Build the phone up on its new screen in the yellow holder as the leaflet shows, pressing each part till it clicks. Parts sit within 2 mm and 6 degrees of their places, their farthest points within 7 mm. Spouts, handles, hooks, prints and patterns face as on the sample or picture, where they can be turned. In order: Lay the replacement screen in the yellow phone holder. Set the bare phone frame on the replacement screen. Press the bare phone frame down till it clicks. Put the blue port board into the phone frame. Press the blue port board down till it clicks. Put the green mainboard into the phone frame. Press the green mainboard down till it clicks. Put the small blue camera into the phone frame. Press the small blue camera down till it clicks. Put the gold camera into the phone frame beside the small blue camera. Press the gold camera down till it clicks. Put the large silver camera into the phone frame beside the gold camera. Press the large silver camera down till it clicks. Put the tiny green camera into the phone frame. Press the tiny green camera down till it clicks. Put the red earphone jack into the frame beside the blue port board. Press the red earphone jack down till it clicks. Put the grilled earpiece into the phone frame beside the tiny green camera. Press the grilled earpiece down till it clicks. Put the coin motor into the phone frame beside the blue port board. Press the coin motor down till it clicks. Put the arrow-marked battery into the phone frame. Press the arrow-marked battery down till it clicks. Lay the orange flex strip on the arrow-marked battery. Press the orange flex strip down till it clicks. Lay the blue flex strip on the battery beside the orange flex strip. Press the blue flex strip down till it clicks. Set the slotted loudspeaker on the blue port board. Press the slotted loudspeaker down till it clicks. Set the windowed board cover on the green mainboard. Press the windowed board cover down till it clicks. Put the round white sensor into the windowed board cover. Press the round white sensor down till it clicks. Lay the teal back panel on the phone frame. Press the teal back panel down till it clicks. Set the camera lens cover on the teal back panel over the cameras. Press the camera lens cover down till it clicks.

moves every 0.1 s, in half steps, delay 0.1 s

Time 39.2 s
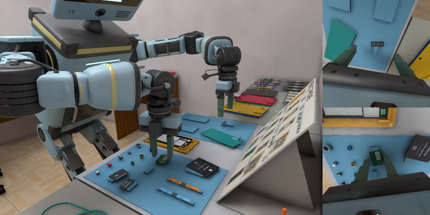C518 R493582380500600499593499463038e424520348 L557572445500600499557501582099e537506518

R500512500
hold
hold
hold
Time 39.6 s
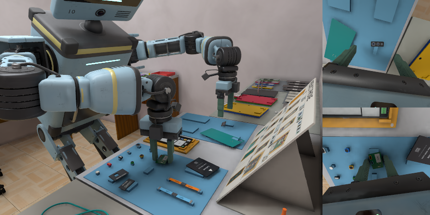C518 R494585380500600499593499463038e425522349 L557572445500600499557501582099e537506518

R500500500500500500488
hold
R503500499500500500500
hold
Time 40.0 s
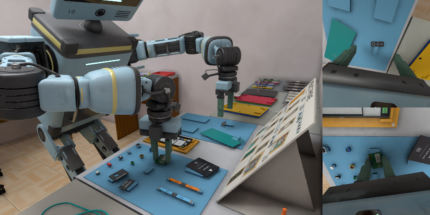C518 R493585380500600499593500463029e424522349 L557572445500600499557501582099e537506518

hold
R504500497500500500496
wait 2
R504490497
R506480501
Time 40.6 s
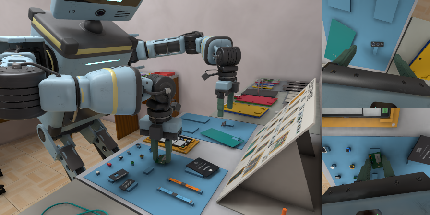C518 R493584380499600499593501463029e425522349 L557572445500600499557501582099e537506518

R515476519499504497500
R523480540501510498500
R535488561500516500500
R545494577500520500500e564496547
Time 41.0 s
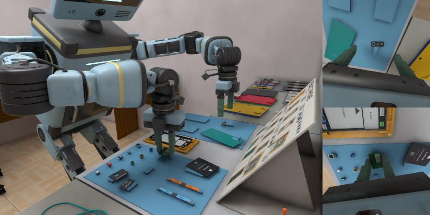C518 R498580388500600499590500457029e431520352 L557572445500600500557501582099e537506518

R545502585500520500500e567500555
R541506576500520500500e557504552
R529512554500516500500
R516516530500510500500
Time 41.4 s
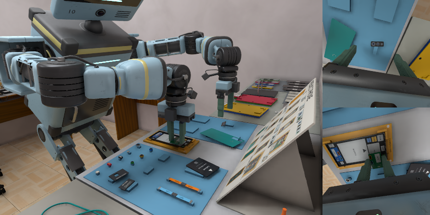C518 R506581403499600499584500445029e441520361 L558572445500600500557501582099e537506518

R507510512
hold
hold
R501502498499500497500
R503506499
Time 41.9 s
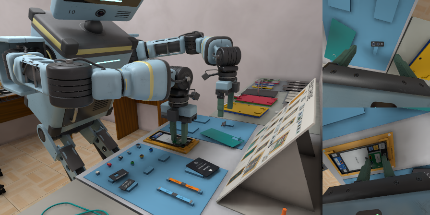C518 R508583405500600499582500443029e444522364 L557572445500600499557501582099e537506518

R501506498
R500504500
hold
R500502500500500500510
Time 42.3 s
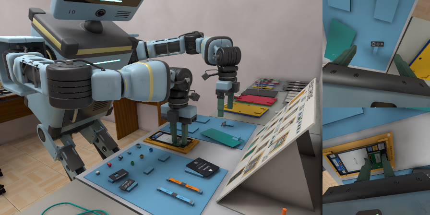C518 R508584405501600498582499443029e444522364 L557572445500600499557501582099e537506518

R500500500500500500505
hold
hold
hold
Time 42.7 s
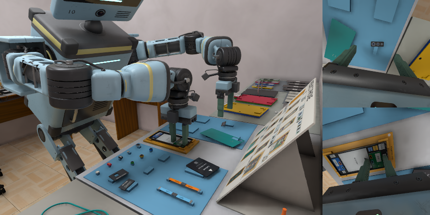C518 R508584405501600498582499443034e444523364 L557572445500600499557501582099e537506518

hold
R500494500
R500488500500500500466
R500490500
hold
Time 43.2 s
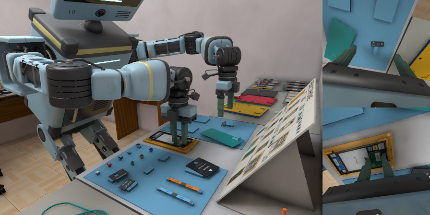C518 R508583405501600498582499443020e444522364 L557572445500600499557501582099e537506518

hold
hold
R500506500
R500512500
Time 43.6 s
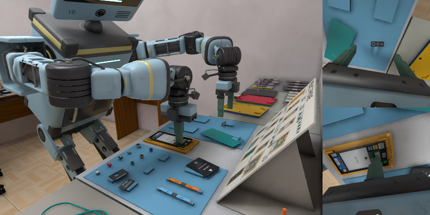C518 R508582405501600498582499443000e444522364 L557572445500600499557501582099e537506518

R500510500
hold
hold
R498514499
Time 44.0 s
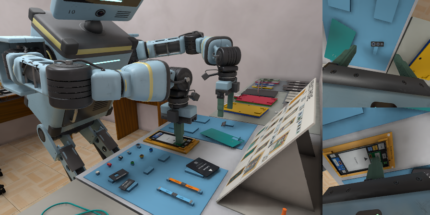C518 R508583405501600498582498443000e444522364 L557572445500600499557501582099e537506518

R496524500
R496532500
R494540499
R494542499
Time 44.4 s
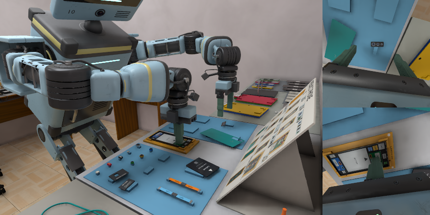C518 R508584405502600498582497443000e443523364 L557572445500600499557501582099e537506518

R494540499
R496524498500500504500
R500508500e505496504
R500504500
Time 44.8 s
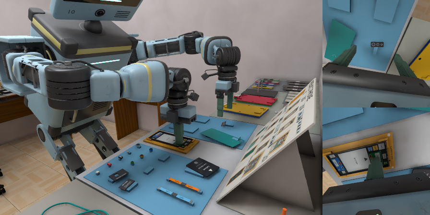C518 R508584405501600498582498443000e444522364 L557572445500600499557501582099e537506518

hold
hold
R500496500
R496488498
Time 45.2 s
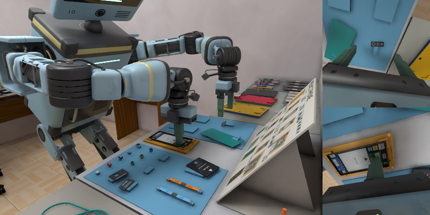C518 R508584405501600498582498443000e444522364 L557572445500600499557501582099e537506518

R484482492
R465480485500498500517
R443482476
R425488470500498500500
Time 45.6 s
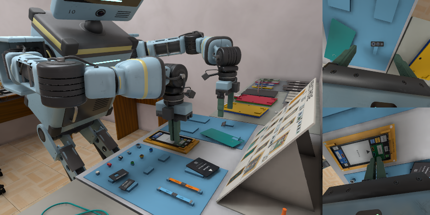C518 R501579402501600498582498443017e438520359 L558572445500600499557501582099e537506518

R422498468502496501500e440494450
R427504471e440492455
R448508479e455500469
R472512489
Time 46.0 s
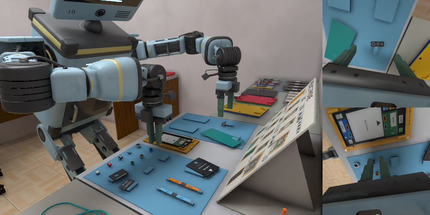C518 R487580397501600499583499445017e428519350 L557572445500600499557501582099e537506518

R488510497
hold
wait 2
R500506500500502500500
R499512497499504502500
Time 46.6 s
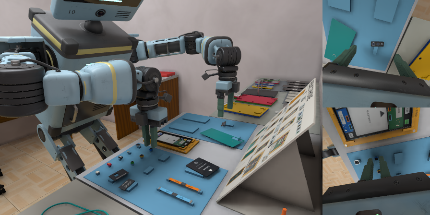C518 R484581396500600499583499445017e425520348 L557572445500600499557501582099e537506518

R499514497
R500512500500502500500
hold
hold
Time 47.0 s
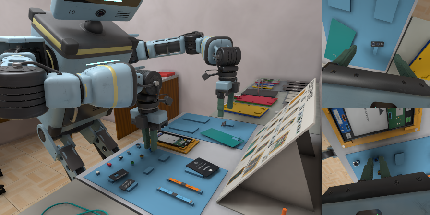C518 R484584396500600499582500443017e425522349 L558572445500600499557501582099e537506518

hold
R500500500500500500491
hold
hold
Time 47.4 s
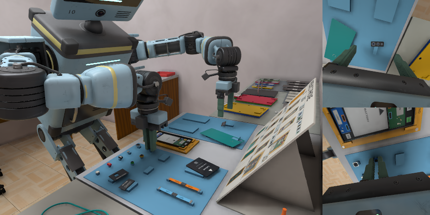C518 R484584396500600499582500443009e425522349 L557572445500600499557501582099e537506518

hold
hold
R500500500500500500497
R500500500500500500506
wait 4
R500490500
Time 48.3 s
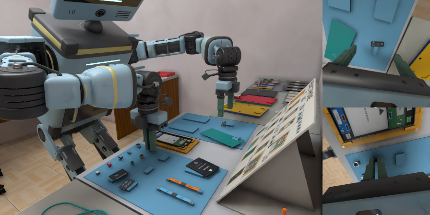C518 R484584396500600499582500443008e425522349 L557572445500600499557501582099e537506518

R504480502
R521478512
R542482527
R567488544
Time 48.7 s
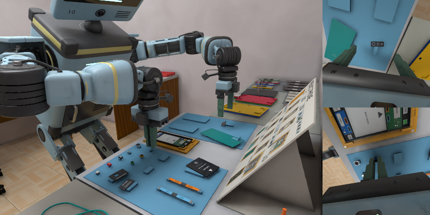C518 R486581396500600499582499443008e426520350 L557572445500600499557501582099e537506518

R585494555e577494562
R586502556
R579508552499500497500
R558514537
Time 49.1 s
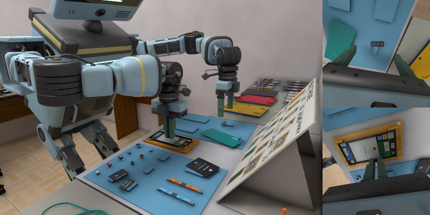C518 R502579407499600499582500443008e442520362 L558572445500600499557501582099e537506518

R532514520
R514510507
hold
hold
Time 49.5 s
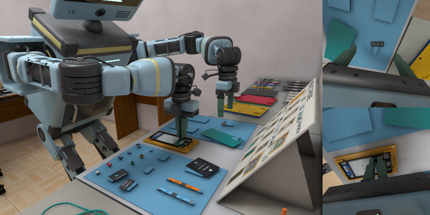C518 R511582412500600498582499443008e448522370 L557572445500600500557501582099e537506518

hold
R499504502
R499506502502502501500
R500508500
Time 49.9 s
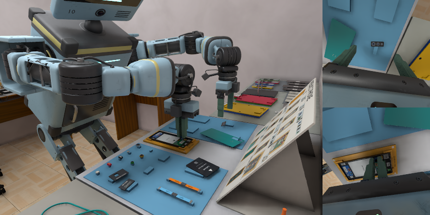C518 R511582413500600499582499442008e448522370 L557572445500600499557501582099e537506518

hold
R500504500
R499502502500500500510
R499500502500500500505
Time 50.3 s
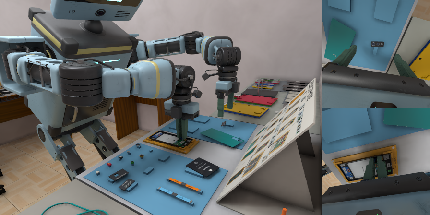C518 R511583412500600499581499442008e448523370 L557572445500600499557501582099e537506518

hold
hold
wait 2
R500496500
R501494498500500500487
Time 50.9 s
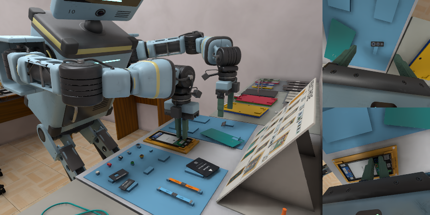C518 R511583413500600499581499442013e448523370 L557572445500600499557501582099e537506518

R499494497
R497498496
R497504496
R499510497
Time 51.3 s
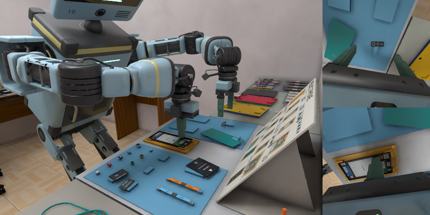C518 R511582412500600499582499442000e448522369 L557572445500600499557501582099e537506518

hold
hold
hold
R498514499
R496524500
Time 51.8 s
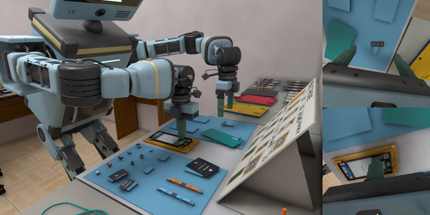C518 R511583412500600499582499442000e448523369 L557572445500600499557501582099e537506518

R494534499e498510499
R494542499
hold
R494540499
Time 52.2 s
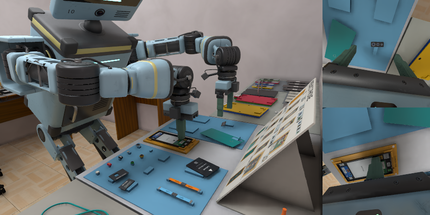C518 R511583412502600499581498442000e447522369 L557572445500600499557501582099e537506518

R496524500
R500508500
R500504500
hold
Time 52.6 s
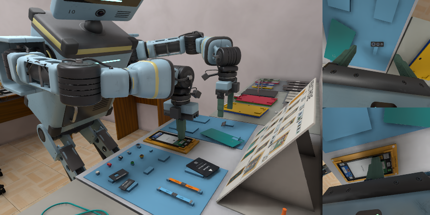C518 R511583412500600499582499442000e448522369 L557572445500600500557501582099e537506518

hold
hold
hold
R500496500
R496490498
